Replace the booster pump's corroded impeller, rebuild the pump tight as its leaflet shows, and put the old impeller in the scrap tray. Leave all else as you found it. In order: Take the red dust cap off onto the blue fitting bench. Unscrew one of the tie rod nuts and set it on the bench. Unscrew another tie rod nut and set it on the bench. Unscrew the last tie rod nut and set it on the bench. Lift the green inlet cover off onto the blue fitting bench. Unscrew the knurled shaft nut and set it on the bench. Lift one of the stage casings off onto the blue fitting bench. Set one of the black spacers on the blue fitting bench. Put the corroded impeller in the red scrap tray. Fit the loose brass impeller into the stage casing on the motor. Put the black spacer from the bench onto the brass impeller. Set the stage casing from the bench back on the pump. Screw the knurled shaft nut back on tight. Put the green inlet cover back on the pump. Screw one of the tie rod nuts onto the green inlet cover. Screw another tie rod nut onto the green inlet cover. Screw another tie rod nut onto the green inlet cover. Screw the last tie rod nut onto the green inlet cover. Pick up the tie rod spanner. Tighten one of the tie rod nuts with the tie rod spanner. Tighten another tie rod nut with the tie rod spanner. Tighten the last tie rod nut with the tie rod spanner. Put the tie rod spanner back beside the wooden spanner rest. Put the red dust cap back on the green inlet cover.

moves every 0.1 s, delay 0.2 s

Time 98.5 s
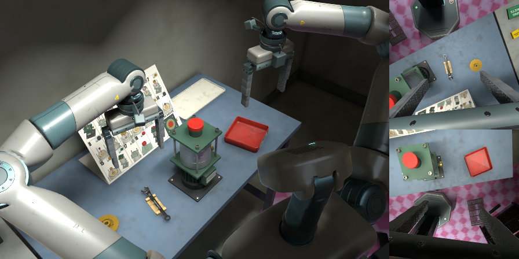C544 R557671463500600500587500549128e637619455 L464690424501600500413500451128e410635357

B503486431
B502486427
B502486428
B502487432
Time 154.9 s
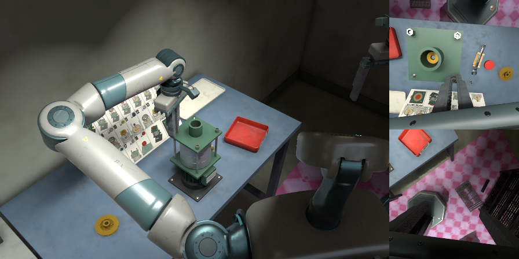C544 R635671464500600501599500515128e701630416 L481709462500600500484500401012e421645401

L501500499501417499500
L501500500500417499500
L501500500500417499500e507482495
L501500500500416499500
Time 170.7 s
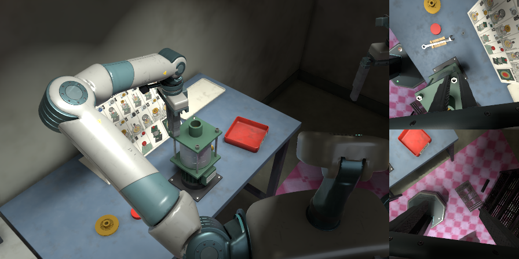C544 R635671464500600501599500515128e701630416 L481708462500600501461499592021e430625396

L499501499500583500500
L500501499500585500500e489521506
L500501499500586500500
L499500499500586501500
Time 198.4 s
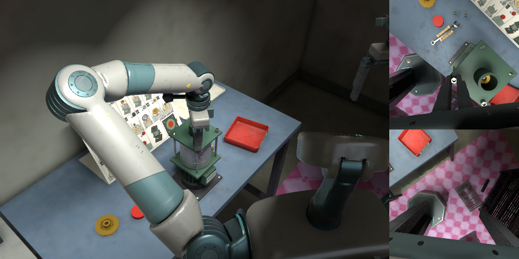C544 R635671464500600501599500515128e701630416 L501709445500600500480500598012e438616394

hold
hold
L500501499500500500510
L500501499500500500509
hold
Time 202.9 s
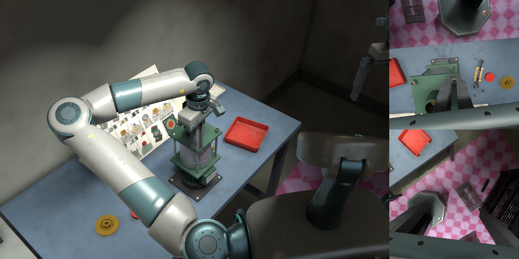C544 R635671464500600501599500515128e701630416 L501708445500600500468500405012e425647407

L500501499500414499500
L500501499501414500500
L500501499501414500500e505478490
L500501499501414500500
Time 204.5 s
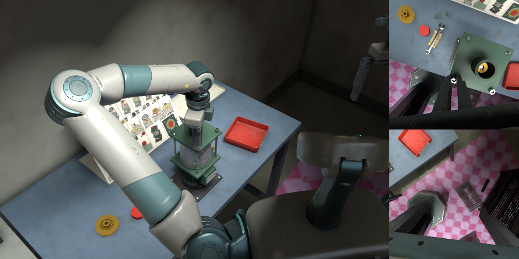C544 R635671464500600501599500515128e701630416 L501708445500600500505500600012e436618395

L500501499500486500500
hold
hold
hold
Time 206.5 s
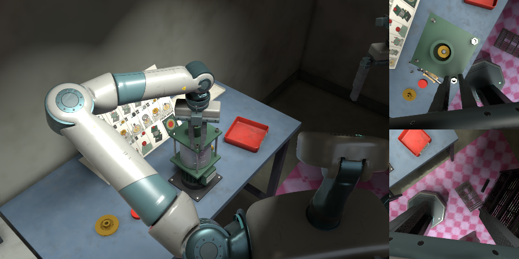C544 R635671464500600501599500515128e701630416 L501708445500600500591500459021e428635402

L499501499500587501500e495520509
L500501499500586501500
L500501499500586501500e497519510
L500501499500585500500
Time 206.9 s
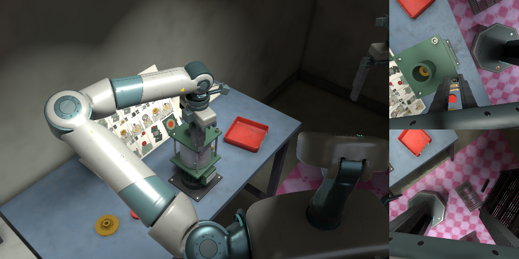C544 R635671464500600501599500515128e701630416 L501708445500600501524501403021e426642405

L500500499500584500500e497518508
L500501499500583501500
L500501499500583501500
L500501499500583501500e499519509
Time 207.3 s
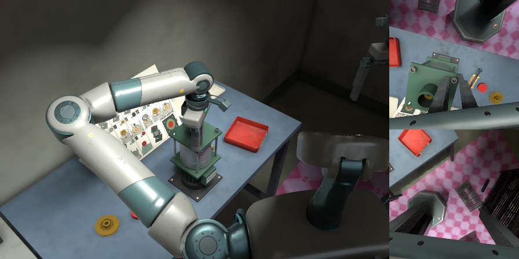C544 R635671464500600501599500515128e701630416 L501708445500600501441501419021e425648408

L500501499500583501500
L500500499500578500500e500515507
L500501499500571501500
L500500499500556500479
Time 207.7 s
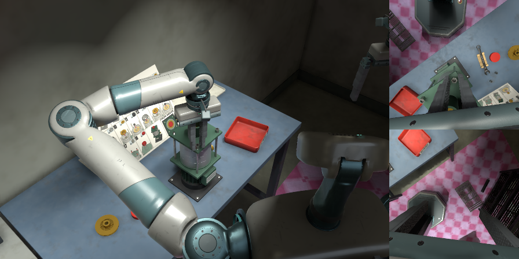C544 R635671464500600501599500515128e701630416 L501708445500600500400500490021e424654410

L500501499500536501500
hold
hold
L500501499500489500500
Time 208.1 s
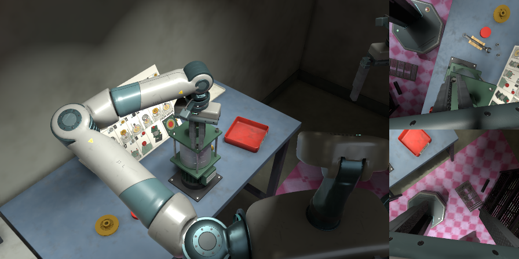C544 R635671464500600501599500515128e701630416 L501708445500600500404500528012e424657412

L500501499500465500500e500489495
L500501499500442500500
L500501499500428499500
L500501499500421499500e501483492
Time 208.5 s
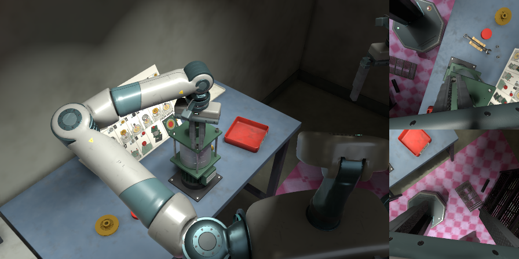C544 R635671464500600501599500515128e701630416 L501708445500600500400500495012e424655411

L500500499500419499500
L500500499500418499500e502480491
L500500499500418499500
L501501499500418499500e503479491
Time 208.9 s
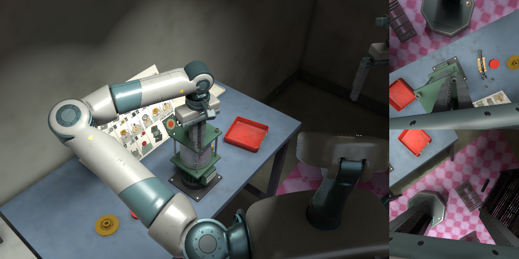C544 R635671464500600501599500515128e701630416 L500708445500600500437500423012e425649409

L501501499501416500500
L501501499501415500500
L501501499501414500500e504478490
L501501499501414499500
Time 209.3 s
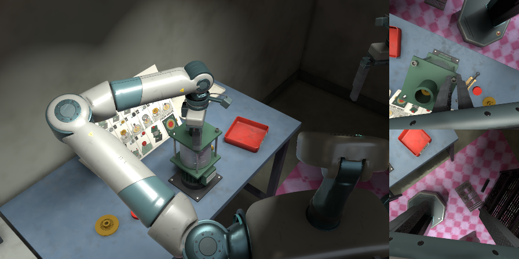C544 R635671464500600501599500515128e701630416 L500708445500600500518500402012e426643406

L501501499501414499500
L501501500501414499500e505478489
L500501500500413499500
L500501500500413499500e509475489
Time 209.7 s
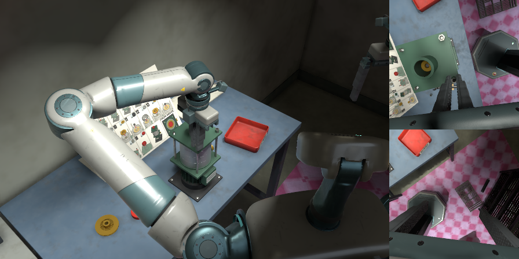C544 R635671464500600501599500515128e701630416 L501708445500600500588500453012e427637403

L500501500500413499500
L500501500501414500500
L500501500501414500500e512473489
L500501500500416500500
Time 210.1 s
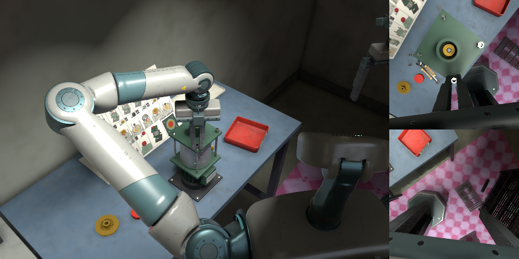C544 R635671464500600501599500515128e701630416 L501708445500600500592500540012e429630400

L500501500500424500500
L500500500500436500500e512478491
L500500500501457500500
L500498499
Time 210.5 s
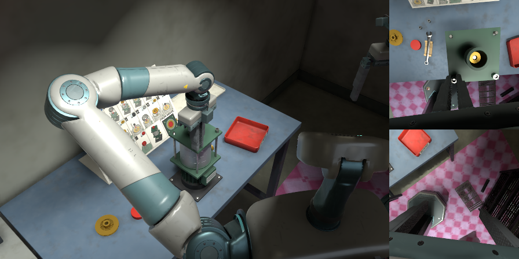C544 R635671464500600501599500515128e701630416 L501708445500600500538500592012e433623397

L500496499
L500494499
L500496499500499500500
hold
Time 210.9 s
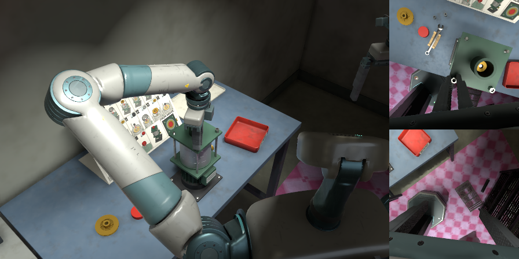C544 R635671464500600501599500515128e701630416 L501707445500600501525499597012e434620396

hold
hold
L492487497500512500500
L482477495500525500500
L462477492500537500500
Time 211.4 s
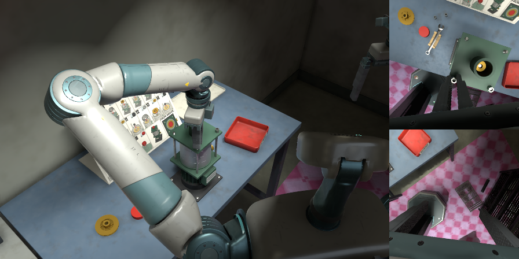C544 R635671464500600501599500515128e701630416 L500706445500600500526500596012e434620395

L444490488500544500500e457533468
L434511487500547501500e451545465
L432530487500548501500e452552466
L436545487500548501500e456556469
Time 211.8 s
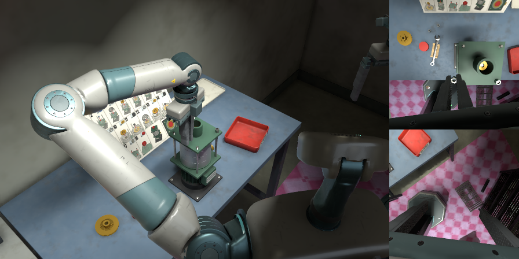C544 R635671464500600501599500515128e701630416 L485702442501600501567499574012e423628387

L441554488500549501500
L445560488500549501500
L448563489500549501500
L450564489501549501500
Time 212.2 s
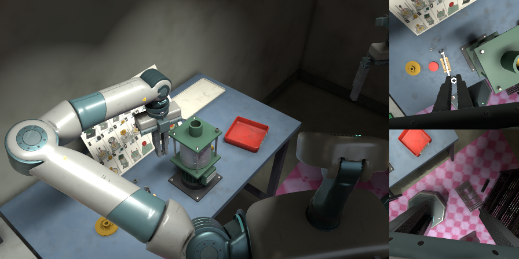C544 R635671464500600501599500515128e701630416 L467718439501600500595499532012e410646377

L451565490501549501500
L451565490501549501500
L451566490500549501500
L450566490500549501500
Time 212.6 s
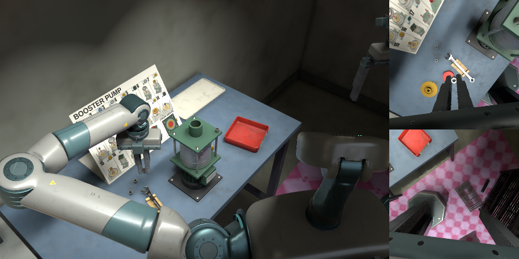C544 R635671464500600501599500515128e701630416 L452737436501600500598499482012e402662369

L452566489500549501500
L456567491501549501500e492537474
L464566492501548501500
L475561494501541501500
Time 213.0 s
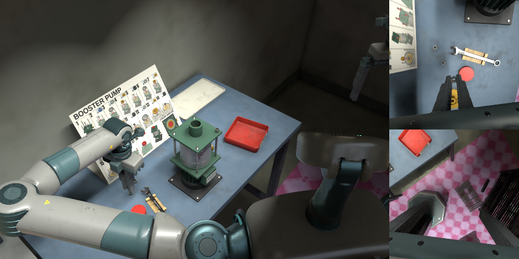C544 R635671464500600501599500515128e701630416 L438757433501600500577499436012e399674360

L486550496501532501500
L494534497
L498519498501510500500
hold
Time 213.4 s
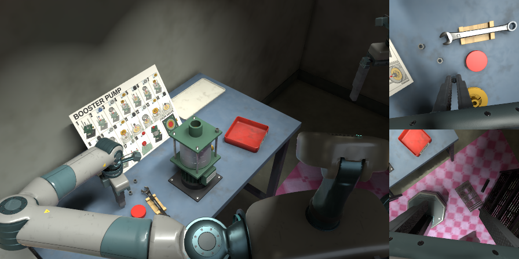C544 R635671464500600501599500515128e701630416 L433771432500600500553500415012e398680358

hold
hold
hold
L500502499499500500512
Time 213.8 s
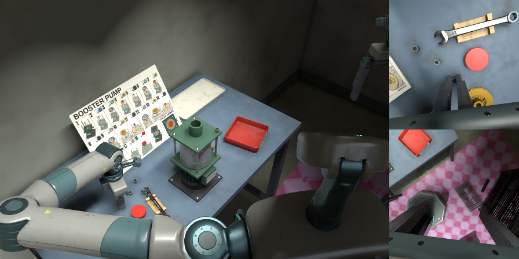C544 R635671464500600501599500515128e701630416 L433772432500600501550501414012e398681358

hold
hold
hold
hold
hold
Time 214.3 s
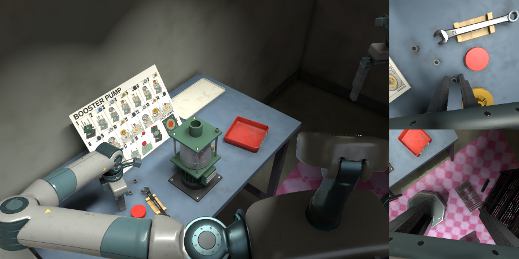C544 R635671464500600501599500515128e701630416 L433773432500600500550500414024e398681359

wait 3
L500500500
hold
hold
L501488500501505500500
L503474500501511500500
L511454503501521500500
L520441506500529500500
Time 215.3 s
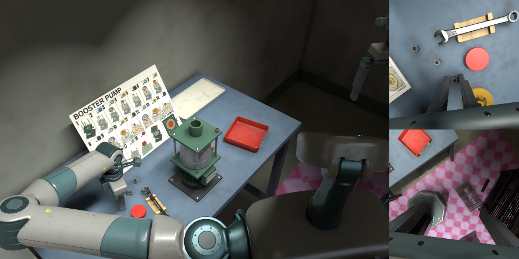C544 R635671464500600501599500515128e701630416 L433771433500600500549500413024e398680358

L530432510500535501500
L536429513499537501500
L540428514499538501500e508468532
L542428514499539500500e511463535
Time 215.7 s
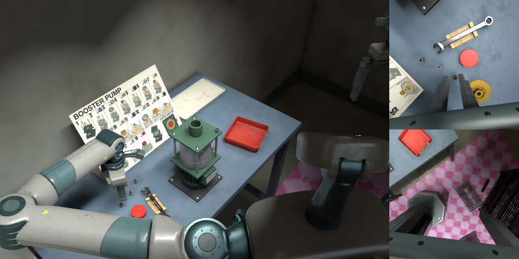C544 R635671464500600501599500515128e701630416 L438754435500600501522501402024e399676361

L543427514500539500500
L543427514500539500500
L543427514500539500500
L544428514499539500500e522457538
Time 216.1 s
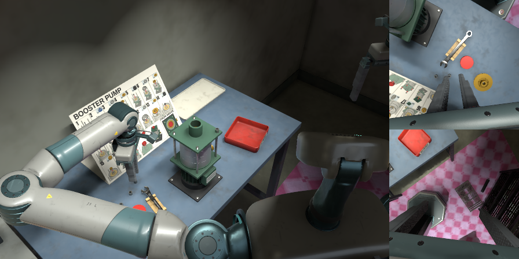C544 R635671464500600501599500515128e701630416 L452729440500600501477501403024e402665371

L546430515499539500500e525455538
L549433516499539500500
L555440518500539500500
L562449521500539500500
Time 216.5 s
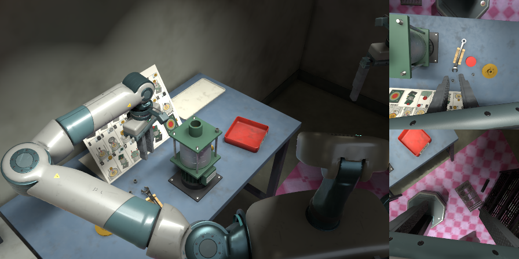C544 R635671464500600501599500515128e701630416 L464710444500600501444501417024e409652382

L570463524500539500500e544465554
L575477526500539500500e549470557
L579490528500538500500e552478559
L580500528500538500500e554486559
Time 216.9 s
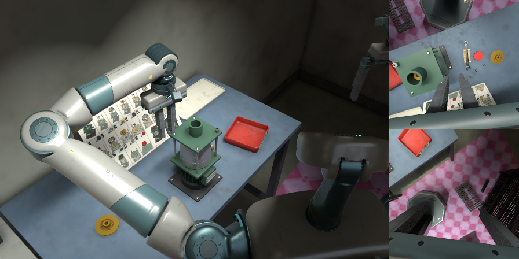C544 R635671464500600501599500515128e701630416 L482695451500600500416500446024e421641398

L578510527500539500500e553495558
L572518525501539500500e550503554
L554527519501536499500e537512543
L535532512501532499500
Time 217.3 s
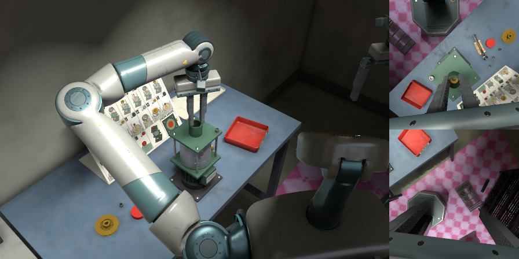C544 R635671464500600501599500515128e701630416 L508695461499600500401499489024e438638416

L517527506500522499500
L507518501
L503508500
hold
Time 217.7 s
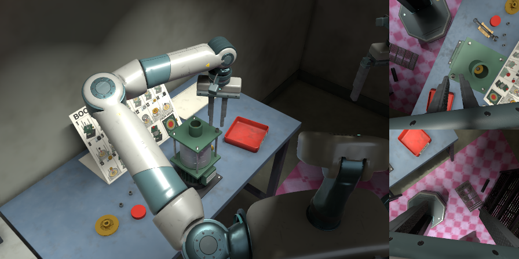C544 R635671464500600501599500515128e701630416 L517703464500600500401500516024e443642424

L500501499501501500500
hold
hold
L499507499
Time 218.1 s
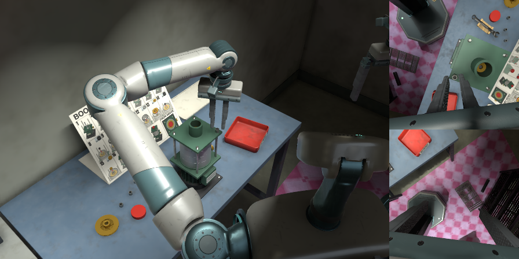C544 R635671464500600501599500515128e701630416 L517704464500600500402500518024e443643424

L498514499
L498517499
L498515499
L499510499
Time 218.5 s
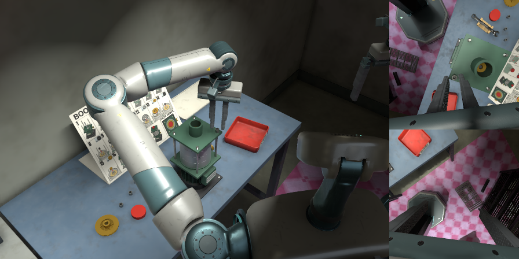C544 R635671464500600501599500515128e701630416 L517707464500600501402500518024e442644424

L500506499500500500476
hold
hold
hold
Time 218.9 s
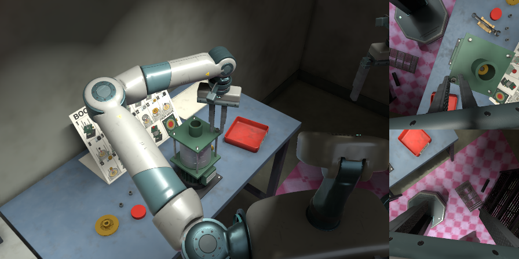C544 R635671464500600501599500515128e701630416 L517709464500600501402500518012e442646425

L499502500500496500500
L499502500500476500500e501493497
L499502499500453499500
L499502499500432499500e503481492
L499502499500421500500
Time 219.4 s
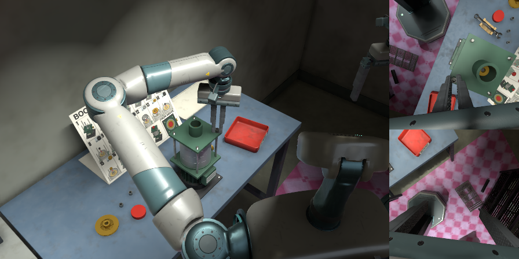C544 R635671464500600501599500515128e701630416 L517709464500600500400500493012e442644424

L499502499500416500500e506476491
L499502499500414500500
L499502499500413500500e508474490
L499502499500413499500
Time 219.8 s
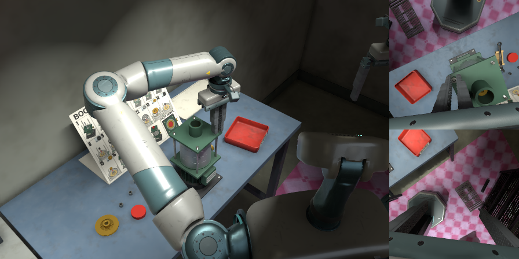C544 R635671464500600501599500515128e701630416 L517709464500600500431500427012e444638422

L499502499500413499500e510473489
L499502499500413499500
L499502499500413500500e514471488
L499502499500413500500
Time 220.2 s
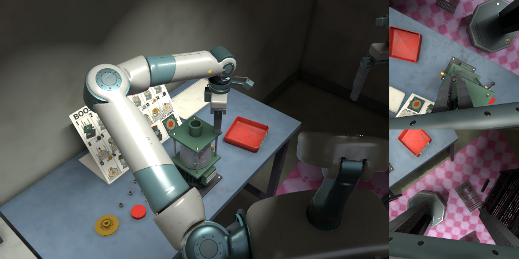C544 R635671464500600501599500515128e701630416 L517709465500600500514500401012e446630418

L499502499500413500500e517470487
L499502499500413500500
L499502499500414500500e522468486
L499502499500414500500
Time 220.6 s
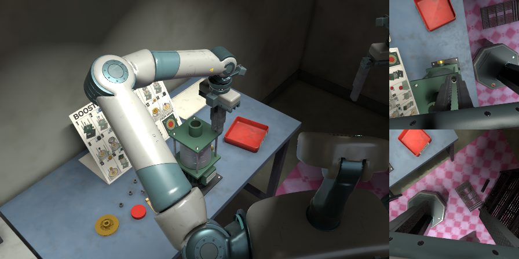C544 R635671464500600501599500515128e701630416 L517709465500600500592500460012e451621415

L499502499500414500500
L499502499500413500500e530466485
L499502499500413500500
L499502499500413500500
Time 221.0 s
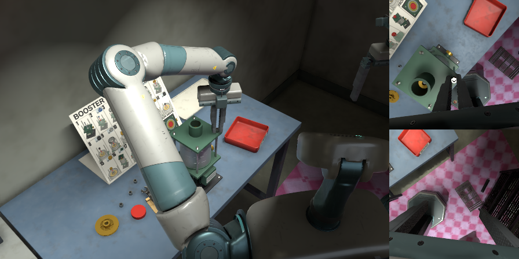C544 R635671464500600501599500515128e701630416 L517709465500600500593500536012e458612411

L499502499500413500500e542467484
L499502499500415500500
L499502499500427500500e534478489
L499502499500442500500e518489495
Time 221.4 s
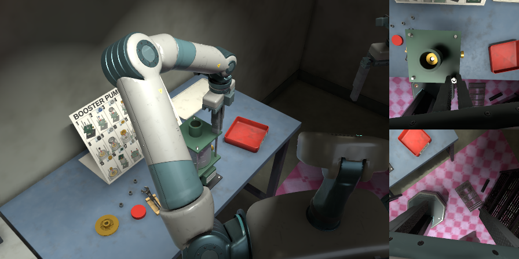C544 R635671464500600501599500515128e701630416 L517708465501600500519500598012e469602406

L499502499500463500500e505497499
hold
hold
hold
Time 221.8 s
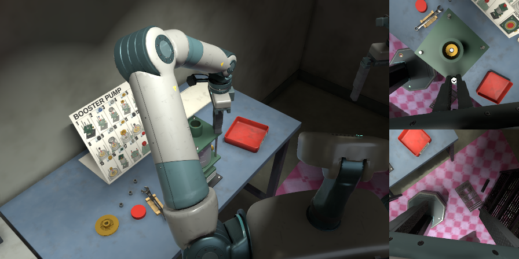C544 R635671464500600501599500515128e701630416 L517708465500600500480500598012e474599404

hold
hold
L499502499500500500510
L499502499500500500509
hold
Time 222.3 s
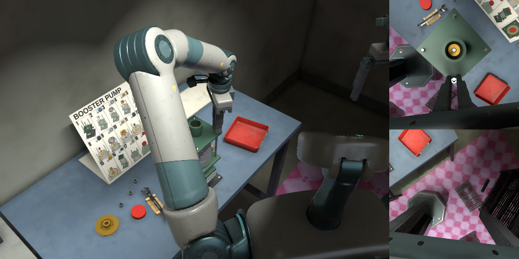C544 R635671464500600501599500515128e701630416 L517708465500600500477500597012e474599404

hold
L501500499500504500500e496503502
L501501498500523500500e468523513
L501501498500548500500e439551526
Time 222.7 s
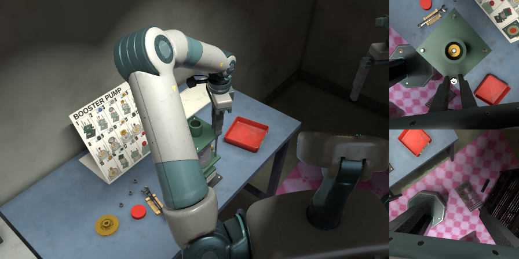C544 R635671464500600501599500515128e701630416 L517709465500600500477500597021e474599404

L499501500501568500500e430564531
L497500501501579500500
L497499502501583500500
L499499500501585500500
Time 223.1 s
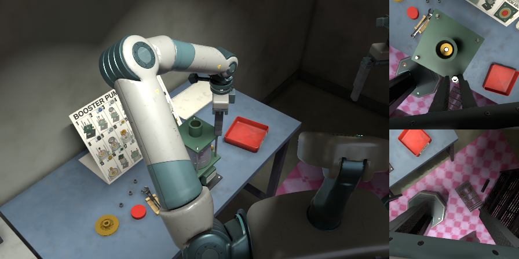C544 R635671464500600501599500515128e701630416 L517709464500600499523500597021e456614412

L500500499501586500500
L499501499500586500500e482531513
L499501499500586500500
L499501499500586501500
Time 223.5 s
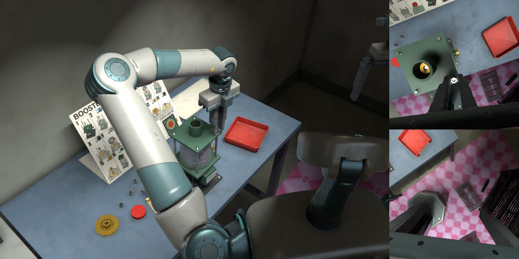C544 R635671464500600501599500515128e701630416 L517709465500600500594500533021e448626417

L499501499500586501500e489527511
L499501499500586500500
L500501499500586500500e491525509
L500501499500586500500
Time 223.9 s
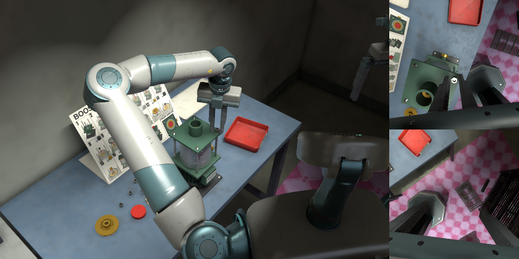C544 R635671464500600501599500515128e701630416 L517709465500600500590500457021e445634420

L500501499500587500500e494523509
L500501499500586501500
L500501499500583501500e497516507
L500501499500579500500e498513505
